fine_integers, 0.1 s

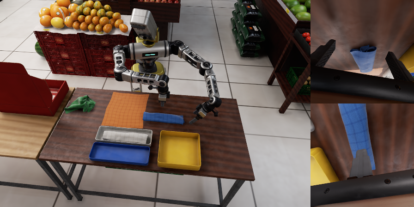R 487 30 137, 0 0 -100, -97 24 0, 0. L 559 236 51, -17 -52 -84, 84 -52 16, 106. Base. Camera 1439 -166 1159, -68 11 -72, 15 99 0
48658,3020,13668,19357,-24740,-13,0,55855,23565,5053,23706,12377,-5676,10576,0,0,0

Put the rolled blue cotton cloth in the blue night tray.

48665,3031,13668,19357,-24741,-11,0,55438,22477,4178,22446,14004,-6425,10576,14,-7,-3
